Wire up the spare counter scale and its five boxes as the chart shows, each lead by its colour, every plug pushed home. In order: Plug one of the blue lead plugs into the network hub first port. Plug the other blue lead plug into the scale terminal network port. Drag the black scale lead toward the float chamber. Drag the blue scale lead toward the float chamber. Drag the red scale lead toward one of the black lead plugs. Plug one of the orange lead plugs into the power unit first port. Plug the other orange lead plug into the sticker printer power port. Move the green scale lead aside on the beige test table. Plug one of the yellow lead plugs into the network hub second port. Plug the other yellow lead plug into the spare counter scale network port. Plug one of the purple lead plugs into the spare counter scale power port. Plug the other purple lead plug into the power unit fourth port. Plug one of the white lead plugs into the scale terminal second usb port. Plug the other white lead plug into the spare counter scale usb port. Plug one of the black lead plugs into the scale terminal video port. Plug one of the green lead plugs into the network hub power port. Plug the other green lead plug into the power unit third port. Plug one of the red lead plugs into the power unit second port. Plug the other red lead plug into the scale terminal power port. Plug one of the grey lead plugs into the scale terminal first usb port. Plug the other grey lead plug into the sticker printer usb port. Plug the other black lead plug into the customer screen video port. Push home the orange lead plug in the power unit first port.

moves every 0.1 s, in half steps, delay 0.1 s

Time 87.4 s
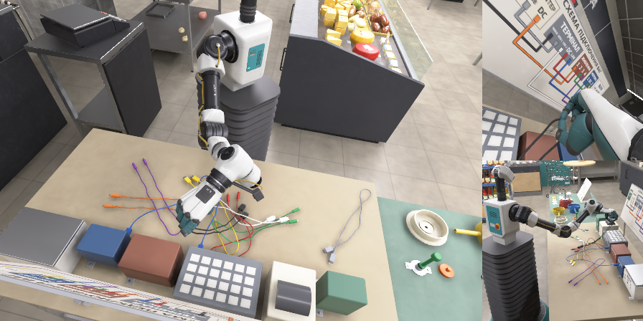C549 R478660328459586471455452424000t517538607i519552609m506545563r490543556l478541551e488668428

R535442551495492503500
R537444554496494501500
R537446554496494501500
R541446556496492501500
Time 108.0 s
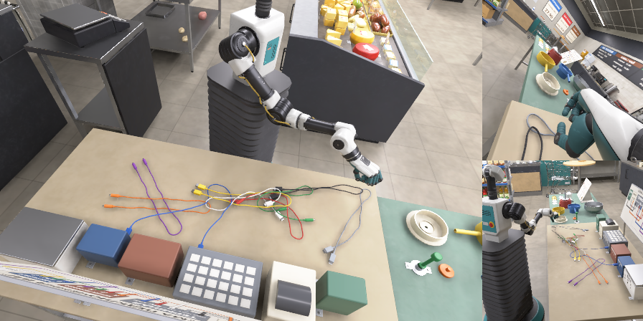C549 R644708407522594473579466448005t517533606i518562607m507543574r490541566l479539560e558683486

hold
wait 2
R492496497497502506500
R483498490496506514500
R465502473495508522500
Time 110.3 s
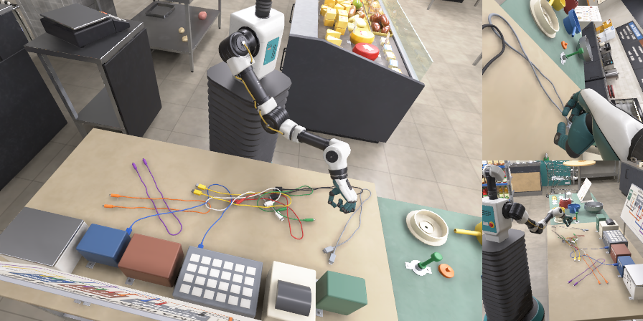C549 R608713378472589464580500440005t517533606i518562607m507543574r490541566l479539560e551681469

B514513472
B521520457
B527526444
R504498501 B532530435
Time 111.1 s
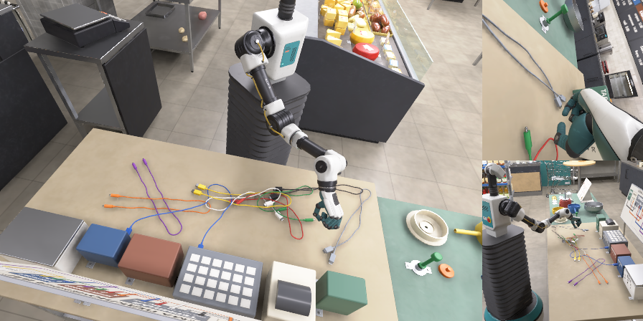C549 R586713361464589473561500420005t517533606i518562607m507543574r490541566l479539560e556680464

B532529436
B528525445
B520519459
B513513473
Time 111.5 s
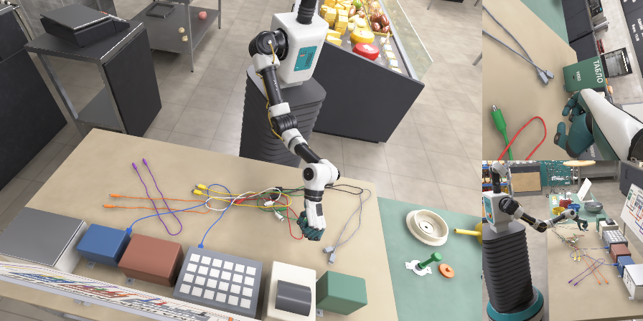C549 R568713352459589481543500410005t517533606i518562607m507543574r490541566l479539560e559681459

B506506487
hold
hold
hold
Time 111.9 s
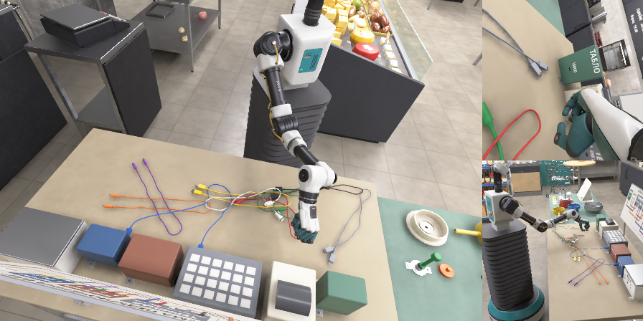C549 R564713352458589482540500408005t517533606i518562607m507543574r490541566l479539560e559681459

hold
hold
hold
R500496502498500500500
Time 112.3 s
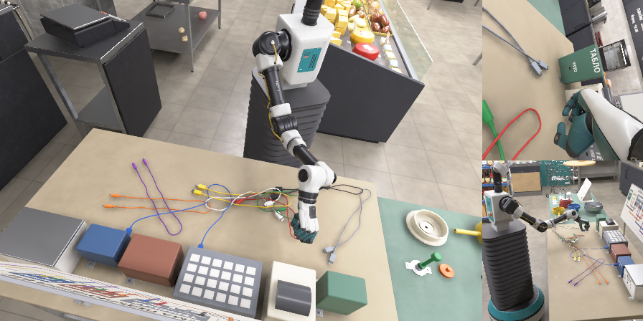C549 R565713352458589482540501408005t517533606i518562607m507543574r490541566l479539560e560681458

hold
hold
R502494502
R502498502500500498500
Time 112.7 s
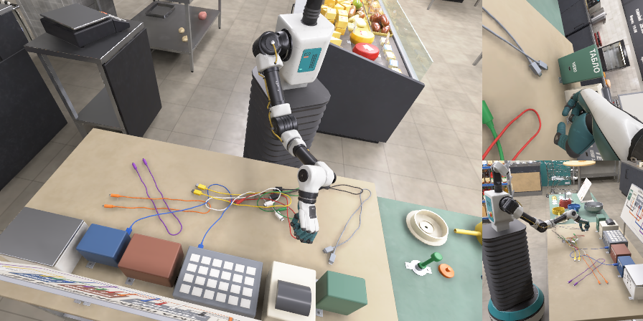C549 R564713352458589482540500408005t517533606i518562607m507543574r490541566l479539560e559681459

R503500505503498492500
R503504505506498487500
R507508505508496485500
R509514507508496483500
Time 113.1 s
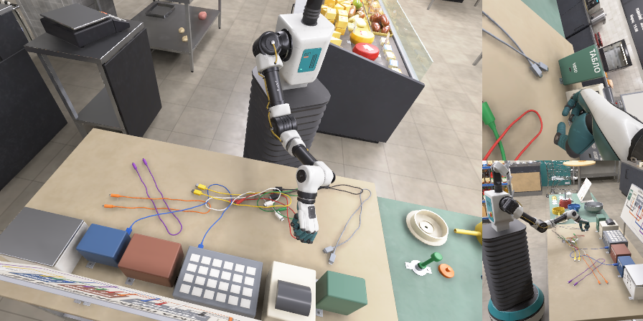C549 R565714352463591483541500409005t517533606i518562607m507543574r490541566l479539560e558681458

R511518508508496483500
R513520508508498485500
R515522508508498485500
R515528508506498485500
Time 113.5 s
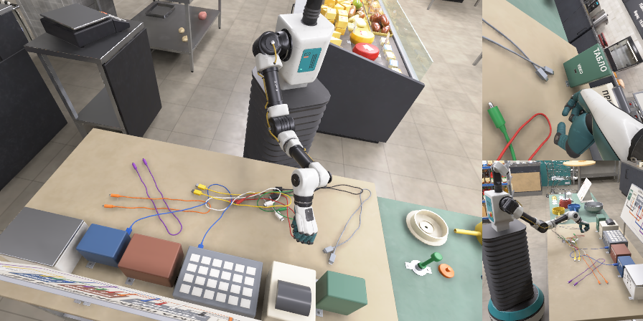C549 R568719353475596489543501410005t517533606i518562607m507543574r490541566l479539560e556681457

R515534508504498488500
R513536508503498492500
R511532508
R505522505
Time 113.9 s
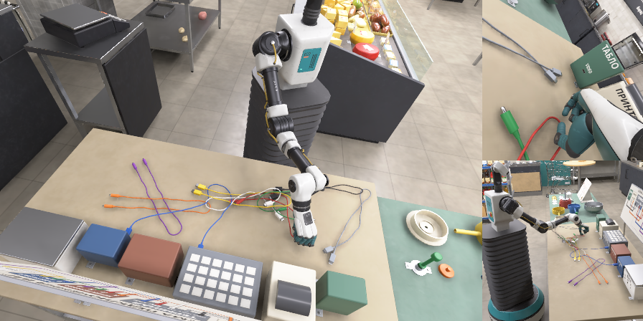C549 R571726354483598492544500410005t517533606i518562607m507543574r490541566l479539560e555681458

hold
Ri500500501
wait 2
Rt500505500i500496501
hold
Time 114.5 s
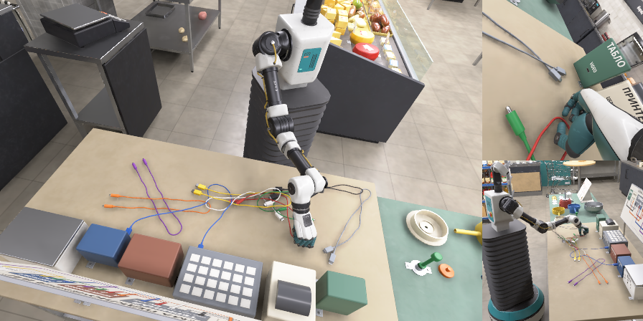C549 R571729354483598491544500410004t517533606i518561607m507543574r490541566l479539560e556681458

Ri500496501
Ri500495500
hold
Rt500501500i501495500
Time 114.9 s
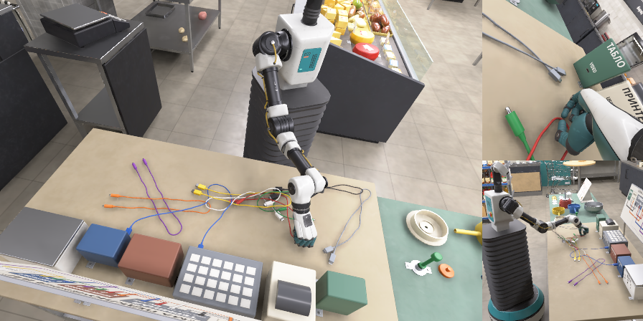C549 R571729354483598491544500410000t517538606i519555607m507543574r490541566l479539560e556681458

Rt500502500i500496500
Rt500503500i500496500
Rt500504500i500496500
Rt500505499i501496499
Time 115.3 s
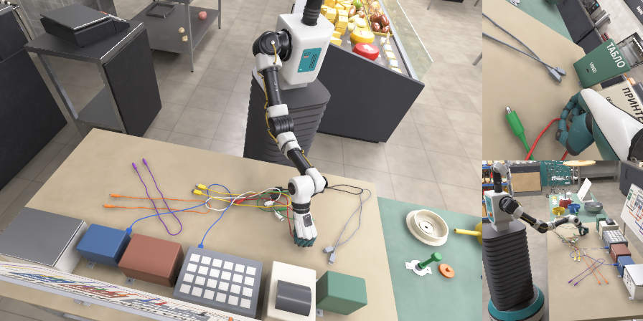C549 R571729354483598491544499410000t517538607i519553608m507543574r490541566l479539560e556681458

Rt500502499i500498499
Rt501505497i501496497m500500499r500500499l500500499
Rt501507496i501493496m500500497r500500497l501500497
Rt501508496
Rm500500497r500500497l501501497
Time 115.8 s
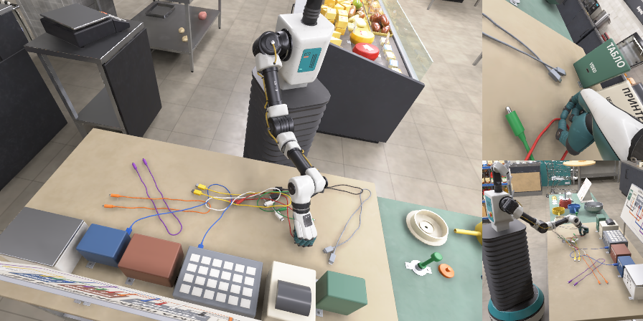C549 R571729354483598491544500410000t517539607i519553608m507543572r491541564l479539558e556681458

Rm500500497r499500497l501500497
Rm500500497
Rm500500497r500500497l500500498
Rm500500497l500500498
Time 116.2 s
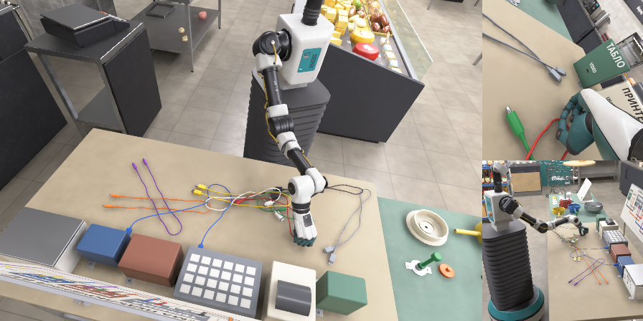C549 R571729354483598491544500410000t517539607i519553608m507543568r490540560l479539554e556681458

R503498505500498500500m500500497r500501497
R509486505500496500500m500500497l500501498
R522472505498492498500r500501498
R532458502495488495500m500501498
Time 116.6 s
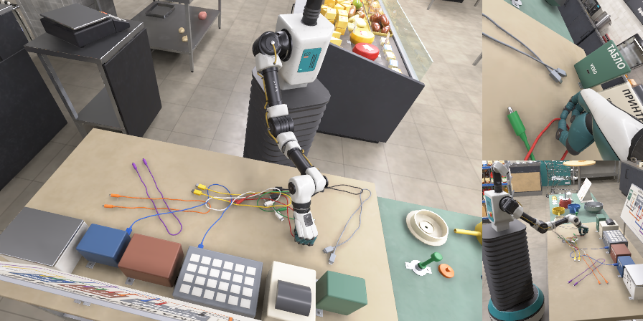C549 R572728355484598491546500411000t517539607i519553608m507543565r490541558l479540552e556682458

R542456504495486493500t501505497i501495497r500501499l500501499
R546462504493486493500t501504498i501496498m500501500l500501500
R552468503493486495500m500500502r499501501l500501501
R554476502493488495500l500500502
